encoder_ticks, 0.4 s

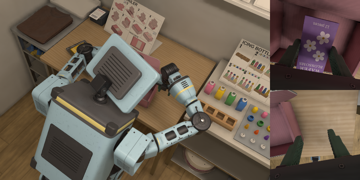R joints 126 37 -79 102 91 -99 58, 529 -161 152, 8 1 -100, 13 -99 0, 50. L joints 120 17 -78 98 82 -101 88, 509 32 114, 10 2 -99, 16 -99 0, 56. Torso joints 305. Base. Camera -382 -461 1445, 51 28 -81, 56 -82 7
3483,2464,1145,3212,3080,921,2710,50,3409,2238,1160,3158,2976,895,3053,56,305,0,0,2048

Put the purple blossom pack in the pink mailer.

3482,2464,1144,3211,3079,922,2709,50,3378,2231,1141,3148,2942,921,3047,46,305,0,0,2048
